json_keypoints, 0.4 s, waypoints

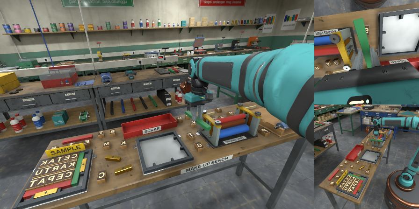R 506 -186 156, 0 0 -100, 4 100 0, 21. Camera 71 209 498, 82 -37 -43, -43 -90 -5
{"arm": {"points": [505.6, -185.2, 276.2, 504.6, -206.2, 156.3, 506.4, -165.2, 156.2]}}

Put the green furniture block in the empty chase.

{"arm": {"points": [532.1, -98.4, 195.1, 529.8, -114.0, 75.0, 535.1, -81.7, 75.2]}}
